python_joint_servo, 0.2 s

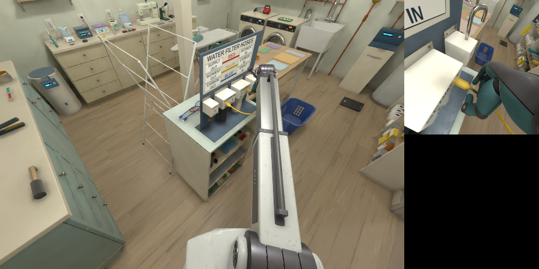R joints 11 97 284 -3 -67 43, 898 -150 1093, 9 34 -94, 68 -71 -19, 10, tips 17 27 104, 17 69 105, 6 36 86, -9 32 76, -19 32 69. Torso joints 704. Base. Head 0 49. Camera 33 171 1682, 66 0 -75, 0 -100 0
arm.servo_j([0.199, 1.693, 0.284, -0.058, -1.169, 0.742])
arm.gripper.move(0.010)
arm.move_thumb(0.017, 0.027, 0.104)
arm.move_index(0.017, 0.069, 0.105)
arm.move_middle(0.006, 0.036, 0.086)
arm.move_ring(-0.009, 0.032, 0.076)
arm.move_little(-0.019, 0.032, 0.069)
torso.move(0.704)
base.move(0.000, 0.000, 0.000)
head.move(0.000, 0.849)

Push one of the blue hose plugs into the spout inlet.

arm.servo_j([0.214, 1.728, 0.285, -0.049, -1.204, 0.724])
arm.gripper.move(0.012)
arm.move_thumb(0.017, 0.026, 0.104)
arm.move_middle(0.006, 0.036, 0.087)
arm.move_little(-0.017, 0.033, 0.070)
head.move(0.000, 0.847)
